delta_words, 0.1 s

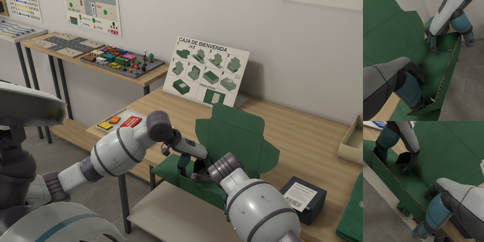R 165 873 901, 10 99 -3, 37 -1 93, 104, tips 21 -3 153, 30 120 155, 6 122 155. L 39 875 1043, 2 100 0, -98 2 -22, 48, tips 22 -24 153, 30 -92 154, 5 -92 154. Base. Camera 898, -1 52 85, 100 1 0

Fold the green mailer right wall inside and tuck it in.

R right 16 near 8 ccw 13 close 16t500514501i500492501m500496500 L down 18 tipleft 1 close 4t504496500i500496500m500501501 B500500500
